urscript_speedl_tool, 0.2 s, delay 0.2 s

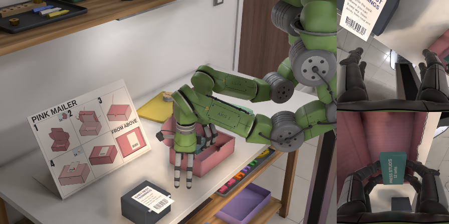R 110 898 1391, -5 100 -6, 76 0 -65, 48, tips 18 -31 146, 18 33 146, -18 32 146, -18 -32 146. L 51 856 1164, 0 100 0, 11 0 99, 126, tips 18 74 147, 18 -74 147, -18 -74 147, -18 74 147. Base. Camera 993, 0 48 88, 100 0 0

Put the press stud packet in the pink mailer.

speedl(in_tool([0.010, -0.008, 0.104, 0.00, 0.00, 0.00]), a=5) # right
rq_move(187) # right
set_thumb([0.000, 0.000, 0.000]) # right
set_index([0.000, 0.000, 0.000]) # right
set_middle([0.000, 0.000, 0.000]) # right
set_ring([0.000, 0.000, 0.000]) # right
speedl(in_tool([-0.002, 0.000, -0.001, 0.00, 0.00, 0.00]), a=5) # left
rq_move(0) # left
set_thumb([0.000, 0.000, 0.000]) # left
set_index([0.000, 0.000, 0.000]) # left
set_middle([0.000, 0.000, 0.000]) # left
set_ring([0.000, 0.000, 0.000]) # left
set_base([0.000, 0.000, 0.00])
